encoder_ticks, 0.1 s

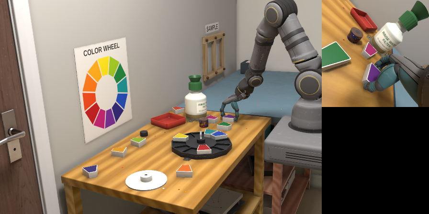R joints 5 21 -26 135 120 21 -131, 411 -154 16, 0 0 -100, 98 -21 0, 45, tips 13 10 105, 18 67 105, 3 68 106. Torso joints 532. Base. Camera -123 1344 552, 48 -83 -29, -87 -49 -6
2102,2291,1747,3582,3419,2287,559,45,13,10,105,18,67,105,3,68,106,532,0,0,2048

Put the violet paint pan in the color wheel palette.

2103,2286,1748,3583,3413,2284,563,29,14,27,103,18,57,104,3,64,105,532,0,0,2048
